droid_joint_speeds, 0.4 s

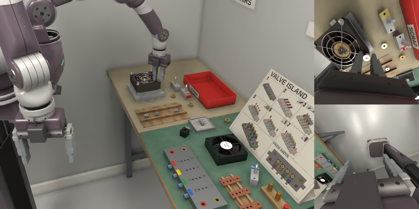R joints 45 -7 38 129 0 20 41, 218 -343 300, 0 0 -100, -100 -6 0, 94. L joints 29 64 24 56 0 35 -142, 490 423 101, 0 0 -100, 91 -40 0, 26. Torso joints 924. Base. Camera 455 -880 799, 2 84 -55, 100 -1 2

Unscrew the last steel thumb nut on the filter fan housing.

[0.00, 0.00, 0.00, 0.00, 0.00, 0.00, 0.01, 0.00, 0.01, 0.01, 0.00, -0.01, 0.01, 0.00, 0.48, 1.00, 0.000, 0.000, 0.000, 0.000]
